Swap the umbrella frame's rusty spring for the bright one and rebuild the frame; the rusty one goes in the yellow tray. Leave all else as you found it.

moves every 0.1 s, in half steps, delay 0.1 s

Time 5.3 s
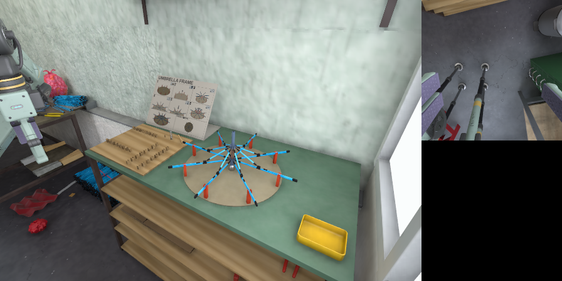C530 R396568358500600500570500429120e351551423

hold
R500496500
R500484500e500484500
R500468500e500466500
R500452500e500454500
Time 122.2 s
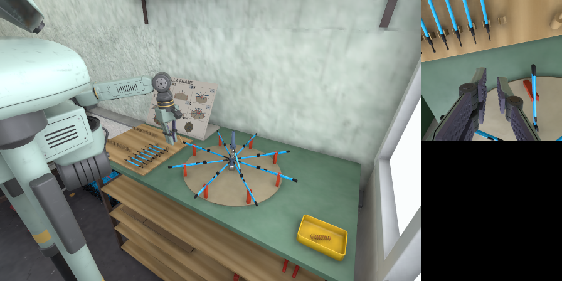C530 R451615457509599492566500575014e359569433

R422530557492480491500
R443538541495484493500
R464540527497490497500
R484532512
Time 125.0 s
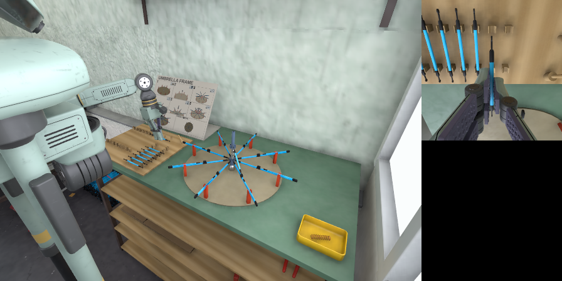C530 R442615464515599491554499584003e353570429

R603468428506500511500
R602478425506500511500
R605482425506500511500
R607484423508502512500
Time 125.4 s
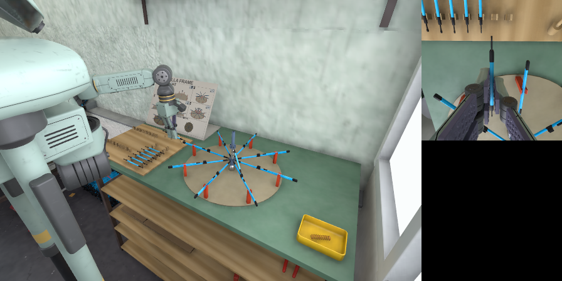C530 R462607450506600496554500584003e369558438

R605484425508500512500e630456536
R605482425508500512500e641478535
R604482426506500511500e642480523
R607484426506500511500
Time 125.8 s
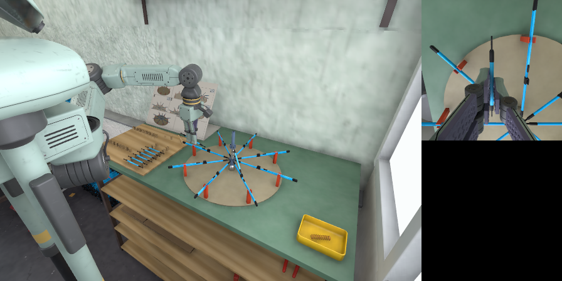C530 R483603434496600502554500584003e396548446

R609482430509500511500e653474492
R612482438509502511500e658498486
R620482453508502512500e657506475
R623486469508500512500
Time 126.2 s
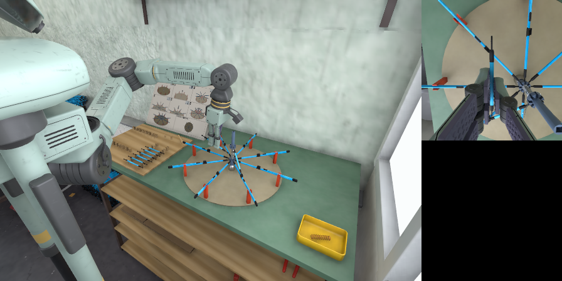C530 R506600420488599508555500584003e428544446

R620488487508500509500
R607492505508500507500
R588506518506500505500
R563522523505502504500e557508468
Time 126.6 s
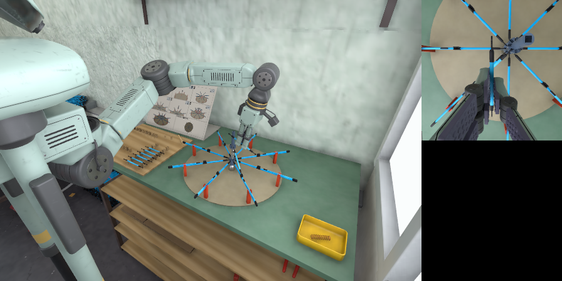C530 R532597417478597513554501584003e461546434

R527538521504502501500
R500544521
R486538519501500498500
R484524515
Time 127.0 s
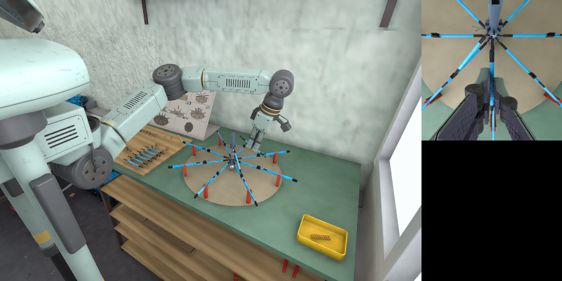C530 R538603420477596516555500584003e464548432

hold
hold
R499500502
hold
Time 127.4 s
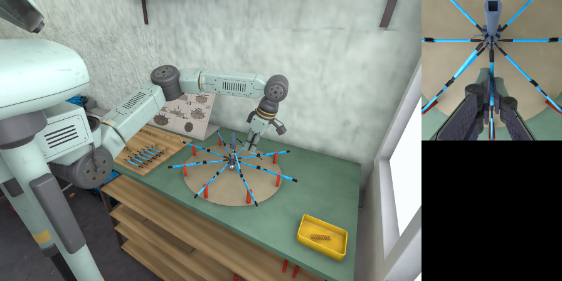C530 R536606422477596515555500584003e462549434

hold
hold
R499512502
R495522503
R493528505
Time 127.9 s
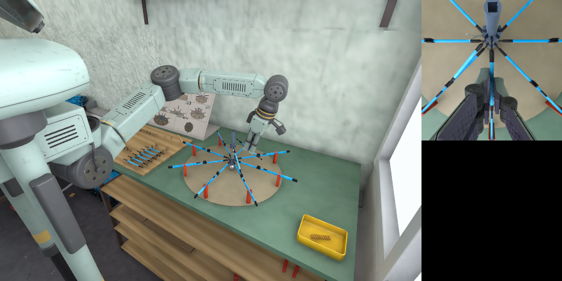C530 R535608422477596515555500584003e461549435

R495526503
R497524503
R497520503
R499518502
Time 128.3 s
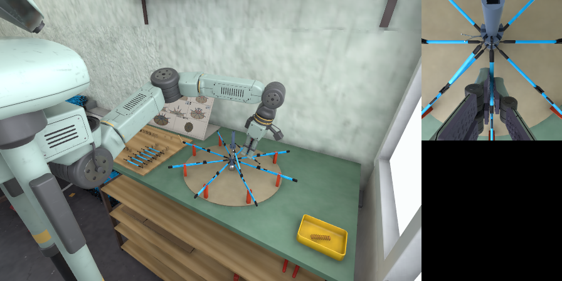C530 R534613423477596515555500584003e461552436

R499516502
R500512500
R500508500
R500504500
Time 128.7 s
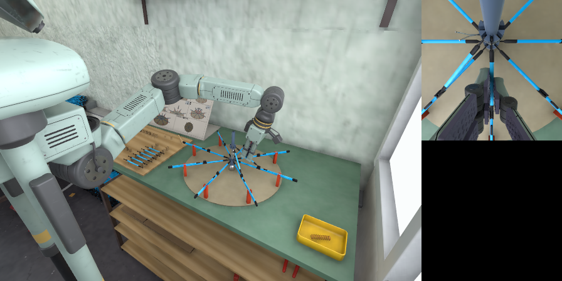C530 R534616423477596515555500584003e461553437

hold
hold
hold
R500500500500500500510
R500500500500500500508
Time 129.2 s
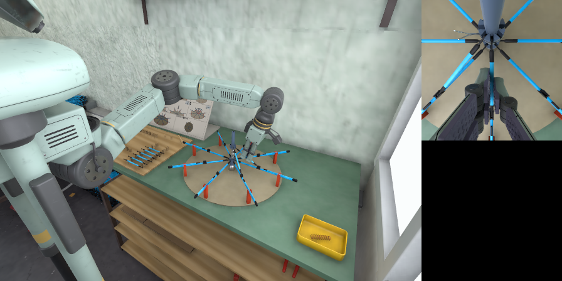C530 R534616423477596515555500584003e461553437

hold
hold
R500494500
R501482498
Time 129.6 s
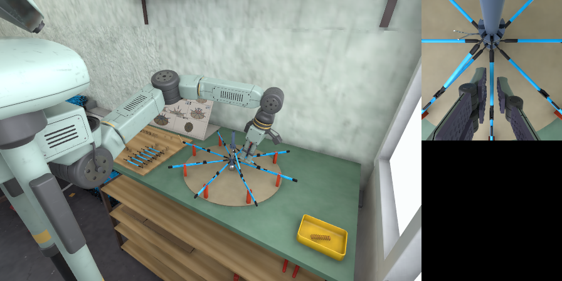C530 R534616423477596515555500584014e461553437

R500466494
R496454489
R484456473
R464470453498500499500
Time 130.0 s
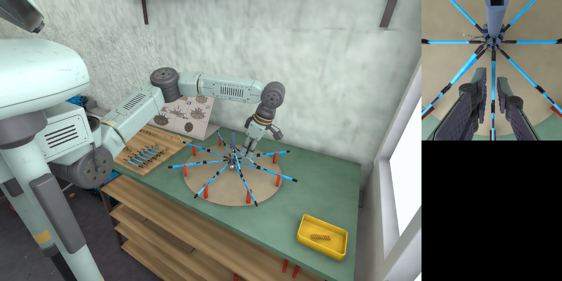C530 R534609421477596515555500584014e460549436

R441490449497500497500
R421502460495500493500
R403508490494500492500
R385512519491500489500
